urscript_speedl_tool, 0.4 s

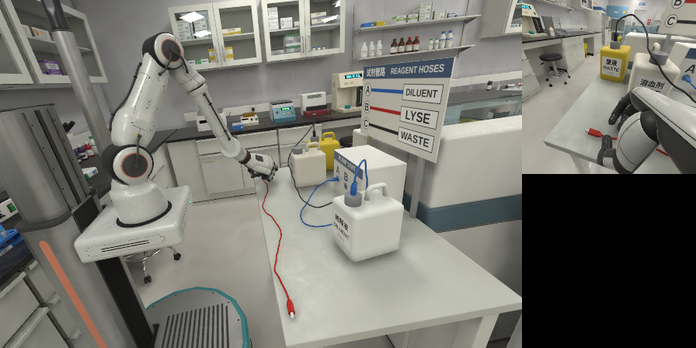R -39 471 1111, -4 87 50, 100 0 7, 13, tips 24 42 154, 25 91 157, 9 62 105, -14 57 94, -30 55 84. Base. Camera 495, -4 38 92, 99 11 0

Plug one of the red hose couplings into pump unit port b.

speedl(in_tool([0.019, -0.002, 0.019, 0.00, 0.00, 0.00]), a=5)
rq_move(231)
set_thumb([0.000, 0.000, 0.000])
set_index([0.000, 0.000, 0.000])
set_middle([0.000, 0.000, 0.000])
set_ring([0.000, 0.000, 0.000])
set_little([0.000, 0.000, 0.000])
set_base([0.000, 0.000, 0.000])
